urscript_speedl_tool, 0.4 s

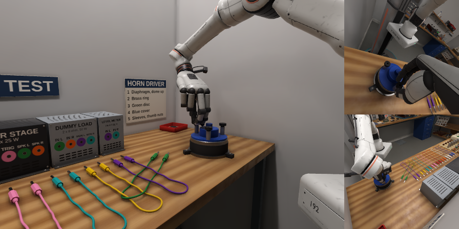R 97 124 726, -1 100 0, 32 0 -95, 20, tips 21 44 177, 34 85 178, 9 86 177, -14 61 79, -31 60 72. Base. Camera 1038, 0 14 99, 100 0 0

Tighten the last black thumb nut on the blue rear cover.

speedl(in_tool([0.000, 0.000, 0.000, -0.01, 0.00, -2.03]), a=5)
rq_move(192)
set_thumb([0.002, -0.016, 0.000])
set_index([0.000, 0.017, 0.000])
set_middle([0.000, 0.013, 0.000])
set_ring([0.001, -0.006, 0.013])
set_little([-0.001, -0.005, 0.010])
set_base([0.000, 0.000, 0.000])
